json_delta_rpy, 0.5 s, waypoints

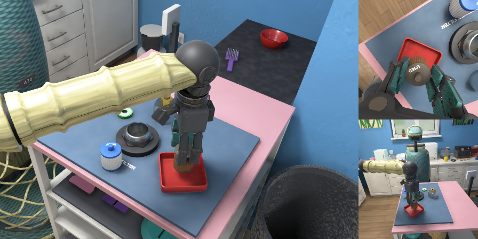R 794 -37 963, 0 0 -100, -69 72 0, 47. Camera 1024 -532 1531, -34 67 -66, 85 52 8

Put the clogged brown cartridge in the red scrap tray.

{"arm": {"position": {"x": -0.3, "y": -0.3, "z": -27.7}, "rotation": {"roll": -0.1, "pitch": 0.0, "yaw": -0.1}, "grip": 0.34}}
